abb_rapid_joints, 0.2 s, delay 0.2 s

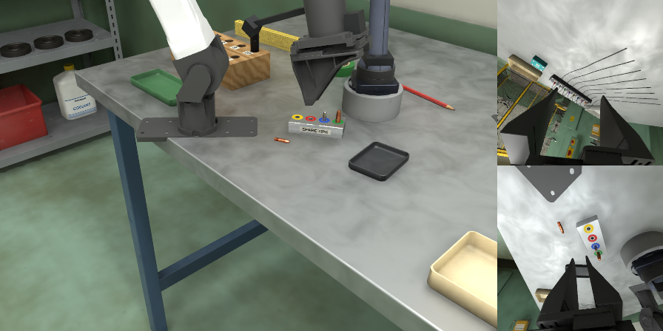R joints 82 -22 133 56 98 18, 97 -118 72, 17 20 -96, -89 45 -7, 20. L joints -23 -12 122 49 58 -34, 330 340 106, 48 -37 -79, 34 91 -22, 75. Camera 762 -200 378, -84 -2 -54, -1 100 -2
T_ROB_R: MoveAbsJ [81.9,-22.4,132.8,56.4,98.3,17.5], vmax, fine, tool0;
T_ROB_R: g_MoveTo 20.0;
T_ROB_L: MoveAbsJ [-23.4,-11.6,121.7,49.4,57.8,-33.5], vmax, fine, tool0;
T_ROB_L: g_MoveTo 75.0;

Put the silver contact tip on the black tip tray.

T_ROB_R: MoveAbsJ [82.5,-22.4,133.1,55.7,98.3,17.9], vmax, fine, tool0;
T_ROB_R: g_MoveTo 24.0;
